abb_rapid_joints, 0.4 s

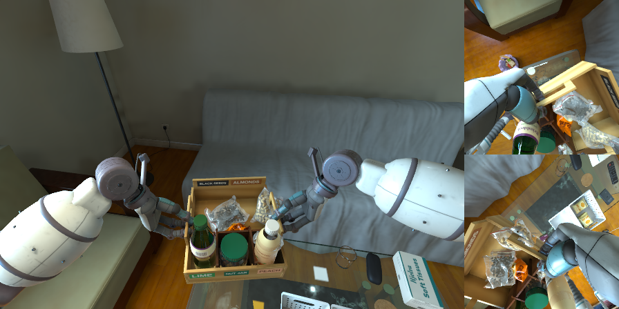R joints 79 51 -80 111 92 -72 132, 572 -64 999, -21 85 -48, 9 -48 -87, 3, tips 20 53 151, 29 75 154, 5 78 154. L joints 25 48 -15 126 72 -94 145, 517 196 1003, 18 -86 -48, 11 -47 88, 5, tips 22 -50 152, 31 -74 153, 5 -76 153. Torso joints 547. Base. Head 8 36. Camera 146 13 1541, 80 11 -59, 14 -99 0
T_ROB_R: MoveAbsJ [79.0,51.0,-80.0,110.8,92.2,-71.5,132.4], vmax, fine, tool0;
T_ROB_R: g_MoveTo 3.1;
T_ROB_R: Set_thumb [20.4,53.3,150.8];
T_ROB_R: Set_index [29.0,75.4,154.0];
T_ROB_R: Set_middle [5.1,78.3,153.8];
T_ROB_L: MoveAbsJ [24.8,48.5,-14.8,126.2,71.5,-94.4,145.3], vmax, fine, tool0;
T_ROB_L: g_MoveTo 4.8;
T_ROB_L: Set_thumb [22.0,-49.8,151.7];
T_ROB_L: Set_index [30.6,-73.9,153.4];
T_ROB_L: Set_middle [5.5,-76.1,153.4];
Set_torso [546.6];
Set_base [0.0,0.0,0.0];
Set_head [8.1,35.9];

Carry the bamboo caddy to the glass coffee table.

T_ROB_R: MoveAbsJ [79.0,51.3,-79.7,110.8,92.9,-71.5,132.4], vmax, fine, tool0;
T_ROB_R: g_MoveTo 0.0;
T_ROB_R: Set_thumb [26.8,78.4,139.1];
T_ROB_R: Set_index [29.3,56.0,146.9];
T_ROB_R: Set_middle [5.5,64.9,148.8];
T_ROB_L: MoveAbsJ [24.4,48.6,-14.2,126.4,72.0,-94.2,145.5], vmax, fine, tool0;
T_ROB_L: g_MoveTo 0.3;
T_ROB_L: Set_thumb [25.8,-73.7,141.2];
T_ROB_L: Set_index [29.4,-52.7,144.1];
T_ROB_L: Set_middle [6.5,-63.9,148.3];
Set_torso [547.4];
Set_base [-0.1,0.1,0.0];
Set_head [8.1,46.0];
